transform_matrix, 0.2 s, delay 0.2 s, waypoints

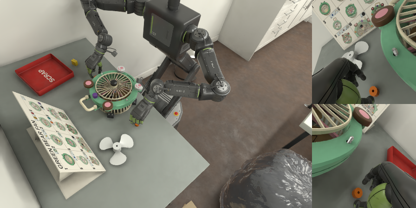R 460 -172 37, -1 0 -100, 100 -1 -1, 24, tips 15 20 125, 15 74 125, 6 44 74, -10 40 66, -21 39 59. L 517 241 53, 0 -1 -100, -100 1 0, 24, tips 15 -20 124, 16 -74 126, 6 -44 74, -10 -40 66, -21 -39 59. Base. Camera 955 625 962, -51 -34 -79, -67 74 12
right matrix: 0.008 1.000 -0.009 0.460 1.000 -0.008 -0.002 -0.172 -0.002 -0.009 -1.000 0.037; gripper: 0.024; thumb: 0.015 0.020 0.125; index: 0.015 0.074 0.125; middle: 0.006 0.044 0.074; ring: -0.010 0.040 0.066; little: -0.021 0.039 0.059
left matrix: -0.005 -1.000 0.003 0.517 -1.000 0.005 -0.010 0.241 0.010 -0.003 -1.000 0.053; gripper: 0.024; thumb: 0.015 -0.020 0.124; index: 0.016 -0.074 0.126; middle: 0.006 -0.044 0.074; ring: -0.010 -0.040 0.066; little: -0.021 -0.039 0.059
base: 0.000 0.000 0.000

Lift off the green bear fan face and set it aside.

right matrix: 0.003 1.000 -0.008 0.460 1.000 -0.003 -0.003 -0.173 -0.003 -0.008 -1.000 0.037; index: 0.015 0.073 0.125; middle: 0.006 0.044 0.072; ring: -0.010 0.041 0.066
left matrix: -0.006 -1.000 0.002 0.517 -1.000 0.006 -0.009 0.241 0.009 -0.002 -1.000 0.061; gripper: 0.025; thumb: 0.014 -0.020 0.124; index: 0.015 -0.074 0.125; middle: 0.007 -0.044 0.074; little: -0.021 -0.039 0.060
